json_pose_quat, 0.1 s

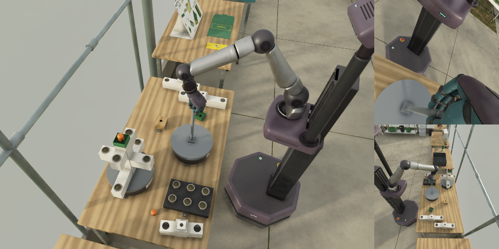R 503 213 368, 28 -1 -96, -96 1 -28, 10, tips 15 29 124, 23 54 125, 6 54 125, -10 40 61, -21 40 55. Base. Camera 183 1060 1359, 24 -58 -78, -91 -41 2
{"arm": {"position": [0.503, 0.213, 0.368], "rotation": [0.097, -0.698, 0.702, -0.100], "gripper": 0.010, "thumb": [0.015, 0.029, 0.124], "index": [0.023, 0.054, 0.125], "middle": [0.006, 0.054, 0.125], "ring": [-0.010, 0.040, 0.061], "little": [-0.021, 0.040, 0.055]}, "base": [0.000, 0.000, 0.000]}

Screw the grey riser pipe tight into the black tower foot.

{"arm": {"position": [0.504, 0.215, 0.368], "rotation": [0.064, -0.435, 0.889, -0.127], "gripper": 0.000, "thumb": [0.016, 0.041, 0.121], "index": [0.022, 0.050, 0.123], "middle": [0.005, 0.048, 0.122], "ring": [-0.010, 0.040, 0.059], "little": [-0.021, 0.040, 0.053]}}
